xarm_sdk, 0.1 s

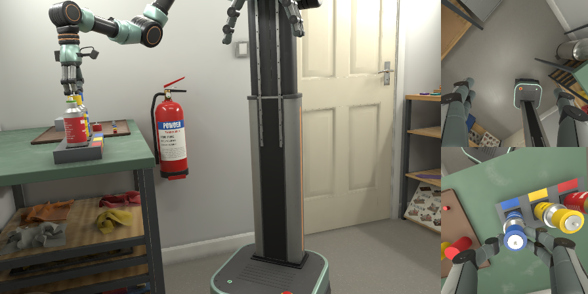R 514 -413 1027, 0 0 -100, 86 51 0, 27, tips 0 -22 145, 12 22 146, -12 21 146. L 596 233 1135, 0 0 -100, 0 -100 0, 126, tips 0 75 145, 12 -74 147, -12 -74 147. Base. Camera 1282 506 1058, -86 -48 -20, -47 88 -6
right.set_servo_cartesian([514.0, -412.8, 1026.7, 179.9, 0.2, 120.9])
right.set_gripper_position(180)
right.move_thumb(0.0, -22.2, 145.1)
right.move_index(11.5, 22.3, 145.9)
right.move_middle(-11.5, 20.9, 146.3)
left.set_servo_cartesian([596.1, 233.0, 1134.7, -180.0, 0.1, 0.0])
left.set_gripper_position(850)
left.move_thumb(0.0, 75.1, 145.5)
left.move_index(11.5, -74.1, 146.5)
left.move_middle(-11.5, -74.1, 146.5)
base.move(0.0, 0.0, 0.0)

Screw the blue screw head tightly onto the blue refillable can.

right.set_servo_cartesian([512.6, -412.3, 1026.5, 180.0, 0.2, 94.4])
right.set_gripper_position(81)
right.move_thumb(0.0, -2.9, 137.7)
right.move_index(11.5, 8.3, 141.4)
right.move_middle(-11.5, 6.1, 141.1)
left.set_servo_cartesian([595.9, 232.7, 1134.7, -179.9, 0.1, 0.0])
base.move(0.0, -0.2, 0.0)
